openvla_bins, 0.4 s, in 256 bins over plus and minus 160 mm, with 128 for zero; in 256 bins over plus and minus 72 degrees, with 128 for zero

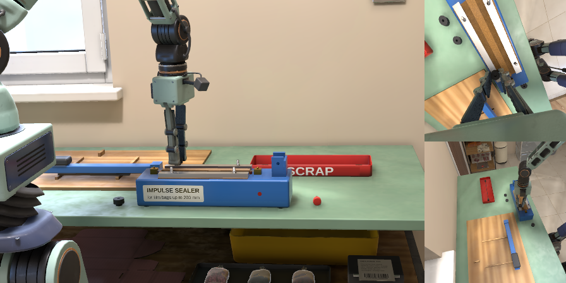R -80 28 1615, 4 97 24, -39 24 -89, 22. Base. Camera 504, -5 -97 -23

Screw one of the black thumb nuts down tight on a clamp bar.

128 128 128 131 211 149 27 128 128 128
